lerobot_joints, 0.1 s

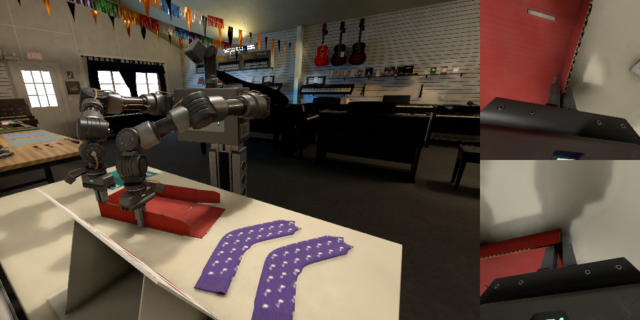R joints 98 17 -117 79 -66 12 -30, 596 -183 845, 1 2 -100, 4 -100 -2, 11. L joints 95 -11 -125 55 -62 24 72, 603 10 817, 1 1 -100, 100 4 1, 3. Torso joints 688. Base. Camera 1098 590 1254, -88 -37 -30, -38 92 -2
{"right_j1.pos": 97.8, "right_j2.pos": 17.3, "right_j3.pos": -117.1, "right_j4.pos": 78.8, "right_j5.pos": -66.0, "right_j6.pos": 12.1, "right_j7.pos": -29.8, "right_grip.pos": 10, "left_j1.pos": 94.5, "left_j2.pos": -10.9, "left_j3.pos": -125.5, "left_j4.pos": 54.6, "left_j5.pos": -61.8, "left_j6.pos": 23.5, "left_j7.pos": 72.3, "left_grip.pos": 2, "t1.pos": 688.1, "forward.pos": 0.0, "left.pos": 0.0, "turn_left.pos": 0.0}

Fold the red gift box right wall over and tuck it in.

{"right_j1.pos": 97.2, "right_j2.pos": 16.5, "right_j3.pos": -117.8, "right_j4.pos": 77.5, "right_j5.pos": -66.3, "right_j6.pos": 12.2, "right_j7.pos": -30.3, "right_grip.pos": 5, "left_j1.pos": 94.2, "left_j2.pos": -11.2, "left_j3.pos": -125.8, "left_j4.pos": 53.7, "left_j5.pos": -61.6, "left_j6.pos": 24.0, "left_j7.pos": 71.8, "left_grip.pos": 4, "t1.pos": 687.5, "forward.pos": 0.0, "left.pos": 0.0, "turn_left.pos": 0.0}
